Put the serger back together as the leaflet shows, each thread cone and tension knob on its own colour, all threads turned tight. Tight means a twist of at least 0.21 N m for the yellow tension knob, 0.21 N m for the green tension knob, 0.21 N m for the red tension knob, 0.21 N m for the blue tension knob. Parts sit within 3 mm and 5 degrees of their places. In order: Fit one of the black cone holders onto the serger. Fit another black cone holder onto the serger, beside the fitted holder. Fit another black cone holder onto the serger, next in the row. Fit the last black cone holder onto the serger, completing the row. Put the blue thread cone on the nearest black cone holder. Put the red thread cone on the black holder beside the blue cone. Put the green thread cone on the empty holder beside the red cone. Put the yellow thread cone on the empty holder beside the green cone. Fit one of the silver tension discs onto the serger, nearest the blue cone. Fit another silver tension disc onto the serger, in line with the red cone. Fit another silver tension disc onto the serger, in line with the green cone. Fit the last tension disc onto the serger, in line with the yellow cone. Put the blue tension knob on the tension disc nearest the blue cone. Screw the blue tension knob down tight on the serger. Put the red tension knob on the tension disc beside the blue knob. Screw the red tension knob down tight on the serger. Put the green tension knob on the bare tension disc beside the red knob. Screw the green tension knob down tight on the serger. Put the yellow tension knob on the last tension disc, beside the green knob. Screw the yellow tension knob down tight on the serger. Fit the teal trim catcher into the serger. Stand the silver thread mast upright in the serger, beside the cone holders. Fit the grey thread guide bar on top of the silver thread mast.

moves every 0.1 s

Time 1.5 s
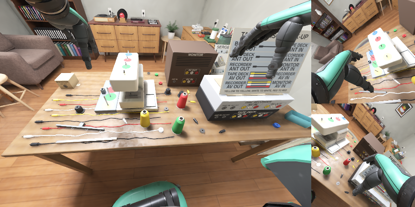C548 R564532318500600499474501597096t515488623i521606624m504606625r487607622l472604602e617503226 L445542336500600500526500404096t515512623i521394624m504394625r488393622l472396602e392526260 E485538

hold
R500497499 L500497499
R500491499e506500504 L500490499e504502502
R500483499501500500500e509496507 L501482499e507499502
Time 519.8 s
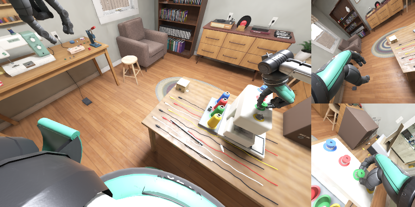C551 R621597324500600499593500462022t508526624i525564625m510563625r490543556l478542551e611538251 L429525334505599512466513407040t515481625i524426626m506426625r490460566l479460559e373535260 E520548

R500500503t501499500i500502500m502503500
Rt503496500i500506500m501506500r500499501l500499501
Rt506496501i500504500m498505500r500497503l500499504
R500499500500499500500t507498501i499503500r500498506l500499503
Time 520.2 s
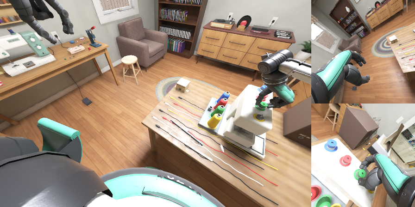C551 R621597325500600499593500463031t512523624i525569625m510569625r490541558l478540553e611538251 L429525334505599512466513407040t515481625i524426626m506426625r490460566l479460559e373535260 E520548

R500499500500492500500t504501500m497501500r500499504l501499506
R500500500500483500500m497499500r500500503l501499504
R500500500500469500500t500502500r500500502l501499504e514493475
R500500500500456500500r500500502l500500502
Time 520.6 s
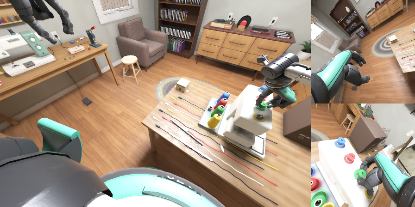C551 R621597325500600499600500495030t515524624i524569625m507569625r490540563l479539558e614537245 L429525334505599512466513407040t515481625i524426626m506426625r490460566l479460559e373535260 E520548

R500499499500450500500r500500502
R499500499500449500500r500500502l500500501
R499499500500448501500r500500502e513494457
R499499500500450501500t500502500i500498500m500498500
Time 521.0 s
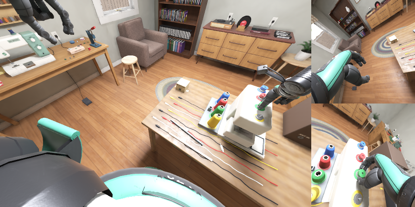C551 R621597325500600498582501557029t515524624i524569625m506569625r490540565l479539560e620535229 L429525334505599512466513407040t515481625i524426626m506426625r490460566l479460559e373535260 E520548

R500499500501461500500t500505500i500496500m500495500
R500499500501475500500i500496500
R500499500501488501500t500499500i500496500m500495500
R501500500501496501500t500499500i500495500m500500499
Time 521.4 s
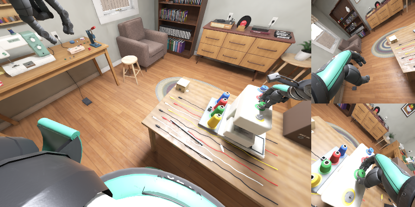C551 R621596325500600499553501585025t515525625i524565625m506565626r490540565l479539560e622535221 L429525334505599512466513407040t515481625i524426626m506426625r490460566l479460559e373535260 E520548

Ri500498500m500501500
Rt500509498i499499499m500497499l500500499
R499500500500501500500t501516496i499497498m500493498r500500497l500500497
R499500500500508500500t501520495i499493498m499491497l501500497
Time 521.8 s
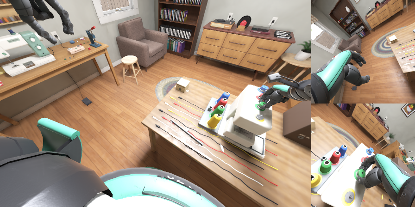C551 R621596325500600500554500584022t515527624i524564625m507565625r490540564l478539558e622535221 L429525334505599512466513407040t515481625i524426626m506426625r490460566l479460559e373535260 E520548

R500500501500516500500t502523493i498490497m499489496r500500497
R500500502500526500500t503527491i498488497m499487495r500500497l501501498
R501500501500534500500t505530488i498487495m499484493l501500498
R502500500500538500500t508534486i498486495m499482492r500500497l500500498e493499529
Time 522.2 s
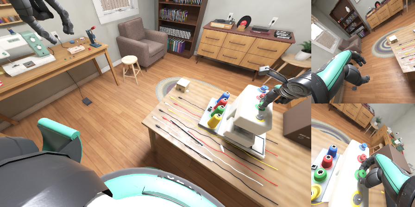C551 R621597325499600500579501562020t510528624i524561625m506565625r491540561l479540555e621536227 L429525334505599512466513407040t515481625i524426626m506426625r490460566l479460559e373535260 E520548

R502500500500537500500t511537483i497486494m499480490r500500497l500500498
R502500500500531500500t513538482i497485494m500479490l500500498
R502500499500523500500t517538483r499501498l500501498
R502499498499513500500t520537483i497487495l500501498
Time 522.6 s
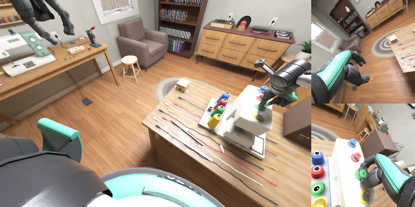C551 R621597326500600501598500520016t504530623i525558623m508565625r490540558l479540553e618536237 L429525334504599512466513407040t515481625i524426626m506426625r490460566l479460559e373535260 E520548

hold
Rt523538482m497478489r500501499l500501499
hold
Rt517530489i497491496m499483492
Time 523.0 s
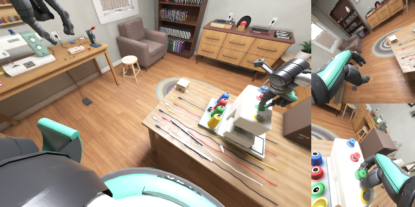C551 R621597325500600500598500519016t505530623i525560624m502563625r490541557l478541551e618536238 L429525334505599512466513407040t515481625i524426626m506426625r490460566l479460559e373535260 E520548

Rt506511498i499496499m503493498
Rt498499500i500499500m505502501r500499501l500499500
Rt499499500i499500500m503502501
Rt499499500i499501500m502503500
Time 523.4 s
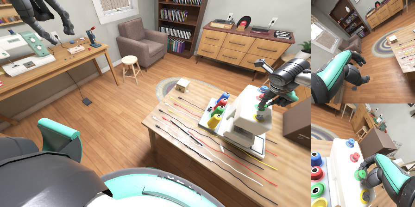C551 R621597325500600500598500518021t503527623i525561625m507566626r490540557l478541552e617536238 L429525334505599512466513407040t515481625i524426626m506426625r490460566l479460559e373535260 E520548

Rt500499499i499502499m501503499
Rt502495500i500505500m500506500r500500501l501500501
Rt508490500i500513500m499509500r500500503
Rt509492501i499513501m499506500r500499504l501499505
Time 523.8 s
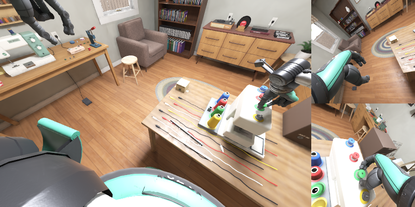C551 R621597325500600500598501518037t508520623i525570625m507574626r490540559l479540553e617536238 L429525334505599512466513407040t515481625i524426626m506426625r490460566l479460559e373535260 E520548

Rt508496501i499507501m499502500r500500506l500499504
Rt504500501
R500496500t502501501r500501503l500500502
R500491500t501501500r500500502
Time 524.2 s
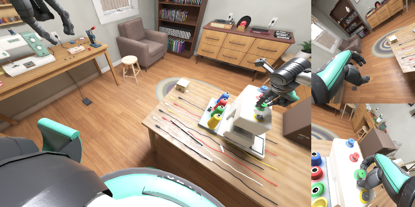C551 R621596325499600500598501518040t514519624i524574625m507574626r490540565l478539557e617536238 L429525334505599512466513407040t515481625i524426626m506426625r490460566l479460559e373535260 E520548

R500485500t501501500l500500502
R500482500
R500483500l500500502
R500488500
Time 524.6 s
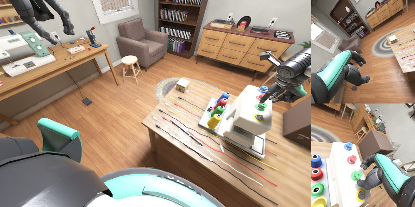C551 R621590325500600500598500519040t514519624i524574625m507574626r490540566l478539559e618534238 L429525334505599512466513407040t515481625i524426626m506426625r490460566l479460559e373535260 E520548

R500494500
hold
R500499500
hold
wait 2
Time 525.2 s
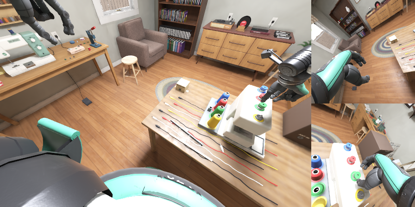C551 R621588325500600500598501518040t514519624i524574625m507574626r490540566l478539560e618534238 L429525334505599512466513407040t515481625i524426626m506426625r490460566l479460559e373535260 E520548

R502492498501497500500t501496500i499504500m500504500
R504483495501494500500
R507470492502489501500t500497500e507488479
R508460490502485501500i500501500
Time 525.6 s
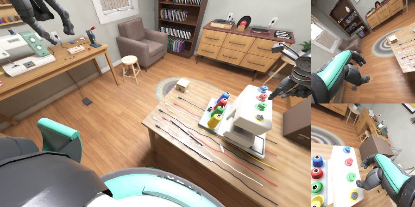C551 R623579323499600502595501530047t515516624i523578625m507578626r490540566l478539560e619531233 L429525334505599512466513407040t515481625i524426626m506426625r490460566l479460559e373535260 E520548

R510452488502482501500
R511450487502481501500
R511450487502480501500
R511450488502480502500
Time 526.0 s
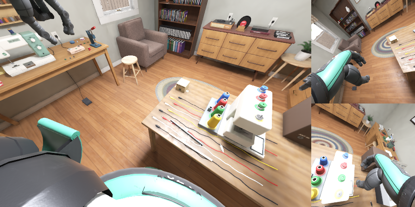C551 R628558318497600504583500555047t515516624i523578625m507578626r490540566l478539560e622527221 L429525334505599512466513407040t515481625i524426626m506426625r490460566l479460559e373535260 E520548

R510452489502481502500
R510456490502483501500
R507465492501487501500
R505476494501491501500
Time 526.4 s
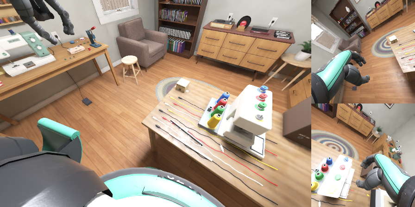C551 R631543315494600505570500571047t515516624i523578625m507578626r490540566l478539560e622525215 L429525334505599512466513407040t515481625i524426626m506426625r490460566l479460559e373535260 E520548

R502488497
R501496499500498500500
hold
hold
hold
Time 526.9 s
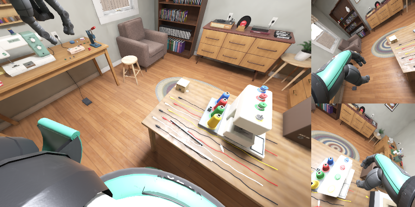C551 R631540314493600505567500575047t515516624i523578625m507578626r490540566l478539560e622525214 L429525334505599512466513407040t515481625i524426626m506426625r490460566l479460559e373535260 E520548

B500498500
B499495500
B498492500
B497488499
